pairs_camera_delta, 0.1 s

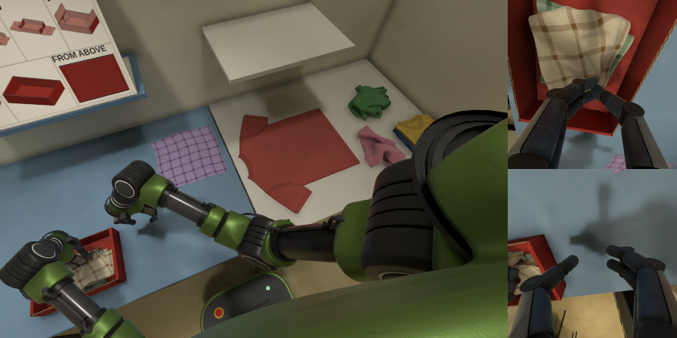R -354 158 763, 0 50 86, 95 -27 16, 40, tips 0 -29 145, 12 28 146, -12 28 146. L -525 271 751, 0 51 86, -54 -73 43, 0, tips 0 6 146, 12 -2 147, -12 -3 147. Base. Camera 842, 0 -50 -86

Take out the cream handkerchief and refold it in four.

R: position x=+0 y=+0 z=+0 rotation rx=+0.0 ry=+0.0 rz=+0.0 grip=+1 thumb thumb_x=+0 thumb_y=+0 thumb_z=+0 index index_x=+0 index_y=+0 index_z=+0 middle middle_x=+0 middle_y=+0 middle_z=+0 | L: position x=+0 y=+0 z=-1 rotation rx=-0.1 ry=+0.0 rz=+0.0 thumb thumb_x=+0 thumb_y=-23 thumb_z=-13 index index_x=+0 index_y=+18 index_z=-10 middle middle_x=+0 middle_y=+19 middle_z=-10 | base forward=+0 left=+0 turn_left=+0.0
